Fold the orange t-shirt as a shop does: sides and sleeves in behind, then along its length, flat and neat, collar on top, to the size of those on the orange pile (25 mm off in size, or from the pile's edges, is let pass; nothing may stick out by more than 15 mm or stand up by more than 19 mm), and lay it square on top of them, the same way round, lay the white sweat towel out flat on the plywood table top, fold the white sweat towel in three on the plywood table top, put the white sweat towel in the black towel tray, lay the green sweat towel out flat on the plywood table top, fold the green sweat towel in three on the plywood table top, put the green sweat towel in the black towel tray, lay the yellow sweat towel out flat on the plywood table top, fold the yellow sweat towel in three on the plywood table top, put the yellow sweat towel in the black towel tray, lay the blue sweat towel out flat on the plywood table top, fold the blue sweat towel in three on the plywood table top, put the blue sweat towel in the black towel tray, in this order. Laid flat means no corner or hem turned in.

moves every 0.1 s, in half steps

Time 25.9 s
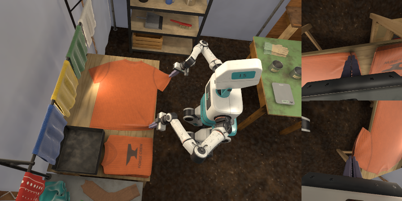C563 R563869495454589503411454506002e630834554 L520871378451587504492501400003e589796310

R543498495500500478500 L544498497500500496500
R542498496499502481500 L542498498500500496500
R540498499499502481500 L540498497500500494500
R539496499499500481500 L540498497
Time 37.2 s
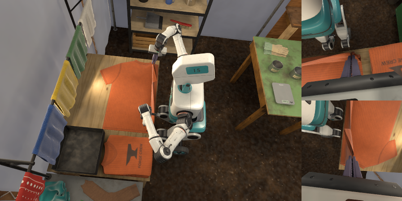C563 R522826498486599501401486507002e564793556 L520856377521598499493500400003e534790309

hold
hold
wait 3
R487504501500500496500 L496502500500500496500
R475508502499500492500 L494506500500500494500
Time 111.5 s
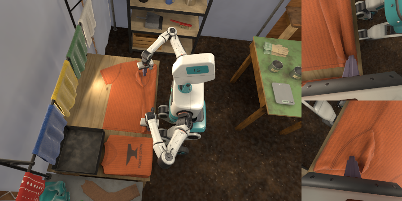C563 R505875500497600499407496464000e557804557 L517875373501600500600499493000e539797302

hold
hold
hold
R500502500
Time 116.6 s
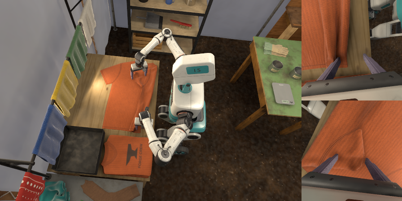C563 R493875495498600499407497464110e546802551 L507875374500600500600500492092e535796305

L499506498501498497500
L499506498502498499500
L500504500501500502500
R497504499 L500504500499500503500
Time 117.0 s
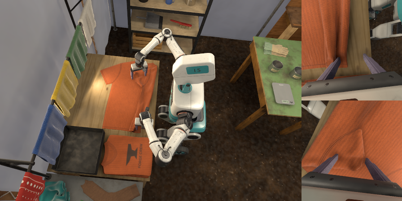C563 R493875495498600499407497464110e546802551 L507875374499600500600501493092e535797305

L500504500500500504494
L504504499
L508504499500500500488
L512504497
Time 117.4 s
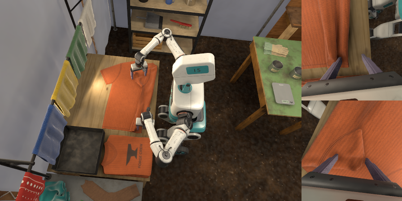C563 R493875495498600499407498464110e546802551 L508876374496600500600504493080e536797304

L514504498501500497495
L514504498
L514504498499500498494
L514504498
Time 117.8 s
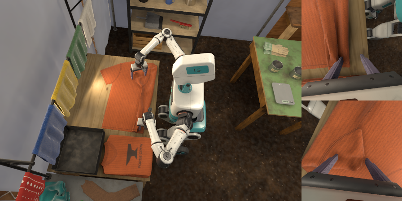C563 R493875495498600499407498464110e545802551 L510876373496600500600504493070e538798303

L517504500499500498494
L517504500
L514504498500500496494
L514504498
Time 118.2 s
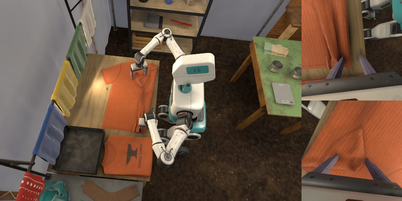C563 R493875495498600499407498464110e545802551 L513876373496600501600504493058e539798302

L516506498501500497494
L516506498
L516504498499500496495
L516504498
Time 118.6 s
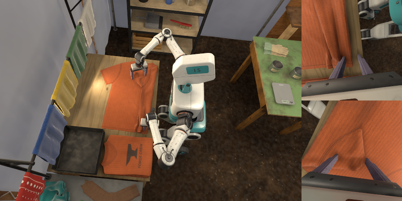C563 R493875495498600499407498464110e545802551 L516876373496600500600504493048e540799301

L515506500499500496494
L515506500
L514506498501500497494
L512504497500500496500
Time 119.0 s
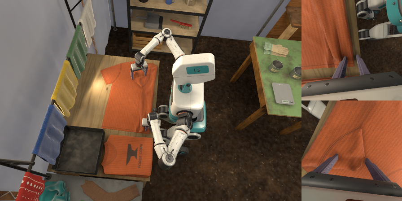C563 R493875495498600499407498464110e545802551 L518876373496600501600504493036e541799301

hold
hold
hold
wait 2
R497488499501498502488 L504492500499500498497
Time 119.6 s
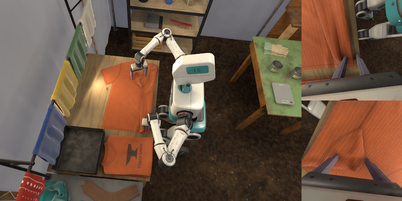C563 R493875495498600499407498464110e545802551 L518875373497600500600503493036e541799301

R498472501500496500475 L503478501
R498466501500494500500 L498472501500500500495
R497470503502492499460 L494472500500500500492
R495480504502494499460 L489482500
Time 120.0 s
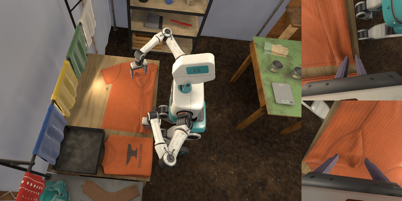C563 R492869495498600500408498461096e546800550 L518870373497600500600503493026e541798301

R491492506501498497460 L485492500501500497494
R489498511499500498471 L476498499
R485500517500500500460 L469502498499500498492
R482500520501500502460 L464502497499500498500
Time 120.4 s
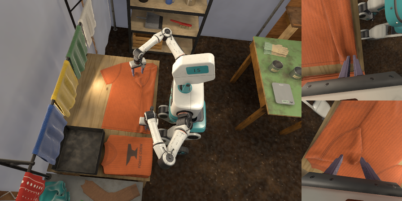C563 R490868498499600500408499460070e545800550 L513869373499600500600501493012e540797302

R483502518500500500460 L464502497499500498497
R487510512500500500460 L475508497499500498500
R489520504 L484516498
R490532502 L489528500500500500500e494502502
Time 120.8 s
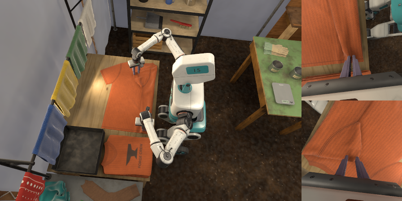C563 R487870500499600500409499459030e544801550 L508871372500600500600500493007e537798303

R491536499503500501483 L492530501500500500506
R488504498505498502500 L487500501
R485466500508494503510e490478487 L486468502500500500510
R483454500511494506500e491470484 L483458500
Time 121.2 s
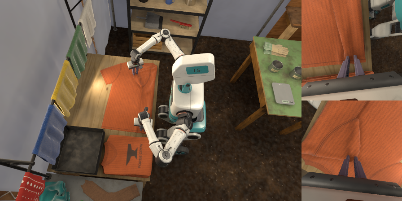C563 R484870500498600503409499458018e542800548 L505871372501600500600499493017e536797304

R481462501511496506503e489476483 L479464502500500500504
R475472502513498506500e483480479 L473474502
R469480504513500506503 L468482502500500500503
R465486505513500506500 L464488502
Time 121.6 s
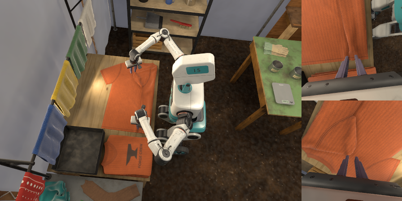C563 R479864501493599513410499456024e539796543 L499865373501600500600499493024e534794306

R463488504511498506503 L462490502500500500503
R462490502511498506500 L460492501
R461492505511500506503 L458494502500500500503
R461496505511500506500 L458496502
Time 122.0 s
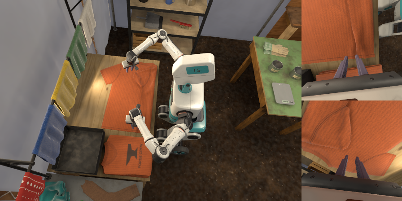C563 R471861502489597521411499455030e534794538 L491863373501600500600499493030e531793310

R461498505509498505500 L458496502
R463498504509498505500 L460498501e485492517
R467498505508500503500 L464498502e487492516
R481498501 L479498502501500502500e493496509
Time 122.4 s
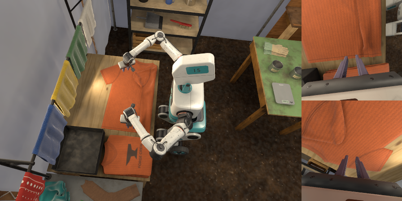C563 R463861503486595527411500455030e530793533 L482862373501600500600499493030e527792314

R494500500501500502503 L494500500501500502503
hold
hold
hold
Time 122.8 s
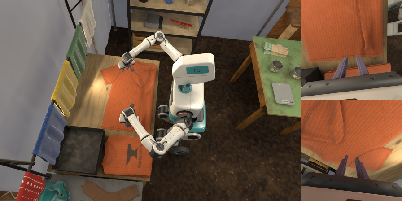C563 R462861503485595527411499455033e529793533 L481862373501600500600499493033e527792314

hold
hold
hold
B504500500
B516500500
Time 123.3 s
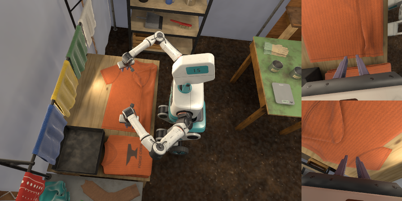C563 R461861503485595527411499455033e529793533 L480862373500600500600500493033e526792314

B531500500
B539500499
B535500499
B522500500
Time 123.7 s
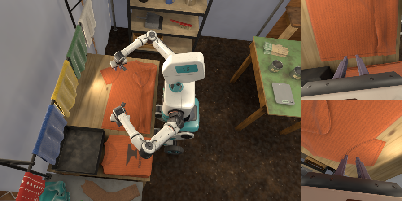C563 R446861504485595527411499455033e515793534 L465863375501600500600499493033e512792315

hold
hold
hold
hold
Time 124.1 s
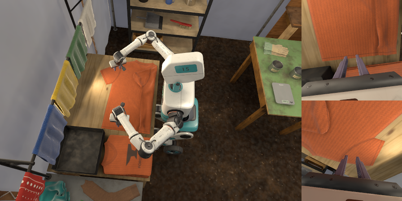C563 R446861504485595527411499455033e513793534 L465862375501600500600499493033e510792315

hold
hold
R486504502 L484502502
R468508502503500501500 L467506503
R456512503505500502500 L454510503
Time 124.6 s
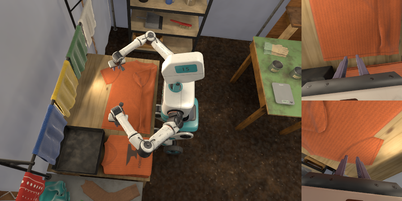C563 R443862504485595528411499455033e511794532 L461863375501600500600499493033e508792317

R450512503505500502500 L450510503
R444512505505500502500 L443510504
R441514504508500503500 L437512504
R439514505508500503500 L435512505
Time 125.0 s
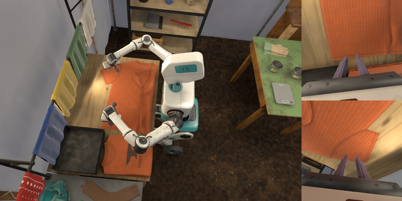C563 R431865505484593532411500455033e505797524 L449865376501600500600499493033e502794323

R439514505506500504500 L437510504
R444512505506498504500 L441510504499500503500e474504536
R448512504506498504500 L446510505e476502538
R454510503 L452508504
